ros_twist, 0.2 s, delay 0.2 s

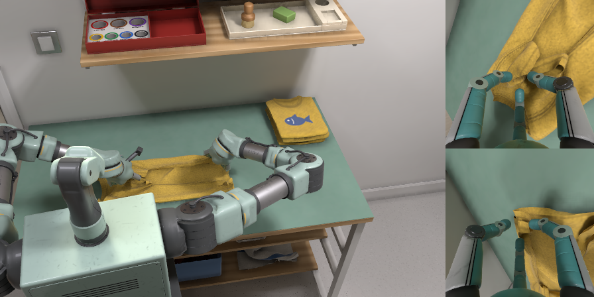R 545 -405 827, 58 -5 -81, -53 73 -43, 37, tips 0 -26 147, 23 13 147, -23 13 147. L 533 -71 834, 55 -17 -82, -49 -86 -15, 31, tips 0 24 146, 20 -12 146, -20 -12 146. Base. Camera -563 -117 1993, 69 -19 -70, -25 -97 1

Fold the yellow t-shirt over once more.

right_twist: {linear: {x: -0.008, y: 0.000, z: 0.059}, angular: {x: -0.02, y: 0.14, z: 0.00}}
right_gripper: {position: 0.037}
right_thumb: {thumb_x: 0.000, thumb_y: 0.000, thumb_z: 0.000}
right_index: {index_x: 0.000, index_y: 0.000, index_z: 0.000}
right_middle: {middle_x: 0.000, middle_y: 0.000, middle_z: 0.000}
left_twist: {linear: {x: -0.027, y: -0.006, z: 0.065}, angular: {x: -0.02, y: 0.14, z: 0.05}}
left_gripper: {position: 0.036}
left_thumb: {thumb_x: 0.000, thumb_y: 0.000, thumb_z: 0.000}
left_index: {index_x: 0.000, index_y: 0.000, index_z: 0.000}
left_middle: {middle_x: 0.000, middle_y: 0.000, middle_z: 0.000}
cmd_vel: {linear: {x: 0.000, y: 0.000}, angular: {z: 0.00}}
